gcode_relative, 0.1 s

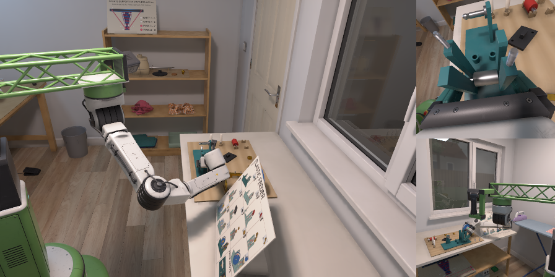R 767 -69 857, 31 70 -64, 92 -40 0, 94. Base. Camera 109 -1098 1659, 47 74 -47, 85 -52 3

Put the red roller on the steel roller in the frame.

G91 G1 X-1.9 Y-5.5 Z10.8
